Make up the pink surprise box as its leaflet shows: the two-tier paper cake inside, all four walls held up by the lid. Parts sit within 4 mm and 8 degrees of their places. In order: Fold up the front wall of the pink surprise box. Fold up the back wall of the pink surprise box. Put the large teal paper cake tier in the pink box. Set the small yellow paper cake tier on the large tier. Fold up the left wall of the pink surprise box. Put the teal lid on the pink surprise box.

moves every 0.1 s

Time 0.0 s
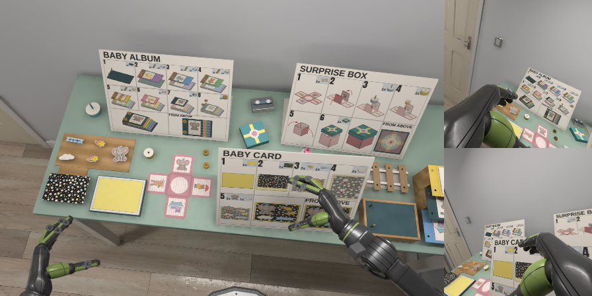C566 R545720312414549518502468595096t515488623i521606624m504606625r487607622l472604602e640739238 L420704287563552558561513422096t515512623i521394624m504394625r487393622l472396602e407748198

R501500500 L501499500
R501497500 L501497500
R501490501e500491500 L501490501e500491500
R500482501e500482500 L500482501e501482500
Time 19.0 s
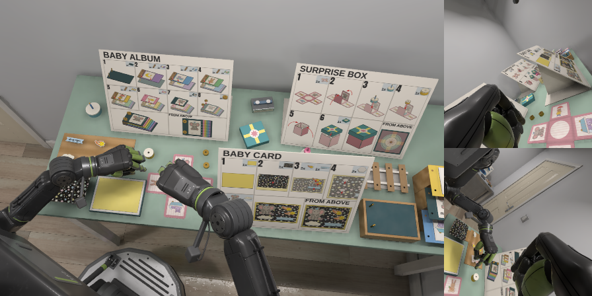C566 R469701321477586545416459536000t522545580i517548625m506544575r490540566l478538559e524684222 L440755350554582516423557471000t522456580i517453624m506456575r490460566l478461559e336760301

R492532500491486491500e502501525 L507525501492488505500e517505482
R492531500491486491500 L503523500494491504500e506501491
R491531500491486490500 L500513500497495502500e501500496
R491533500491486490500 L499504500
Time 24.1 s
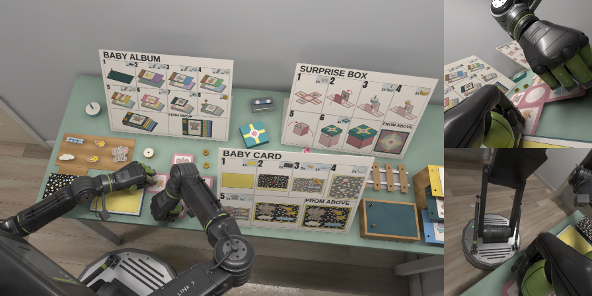C566 R459783318517598489409511460000t522545580i517547624m506544575r490540566l478538559e507707276 L442785350550585516425552459000t522456580i517451625m506456575r490460566l478461559e334760296

hold
Ri500501500
hold
hold
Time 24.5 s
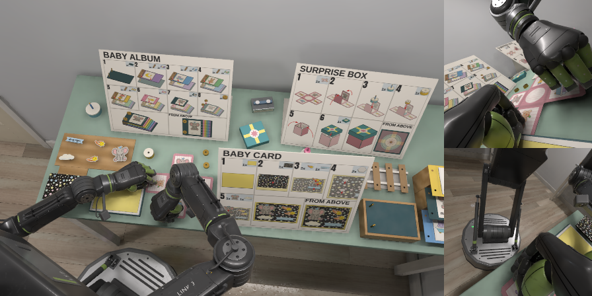C566 R459783318517598489409511460000t522545580i517547624m506544575r490540566l478538559e507707276 L442785350550585516425552459000t522456580i517452625m506456575r490460566l478461559e334760296

hold
R502502502e499497503 L501505500
R503502505 L501503500i500501500
R503501507
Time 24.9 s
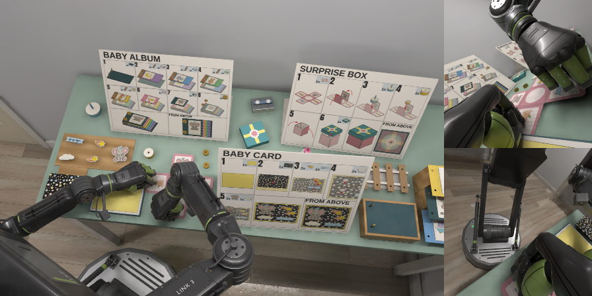C566 R460783319517598489409511460000t522545580i518546624m506544575r490540566l478538559e506707277 L442785350549586516424551459000t522456580i517452625m506456575r490460566l478461559e335760296

R502501507
R501501506i499502501
R500501508i499501500
R500501509i499501500
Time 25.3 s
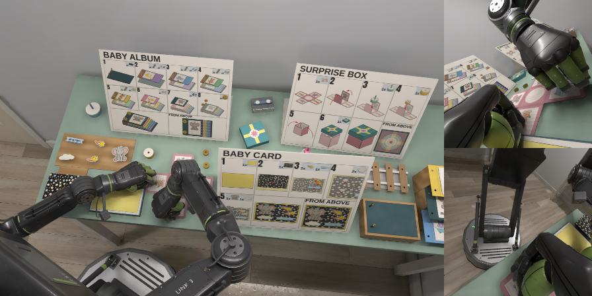C566 R460783319517598488409511459000t522545580i517548624m506544575r490540566l478538559e505707278 L442785350549586516424551459000t522456580i517451625m506456575r490460566l478461559e335760296

R500500511i500499500
R500498512i500499500
R500496512i500497499
R498492512 Li500501500
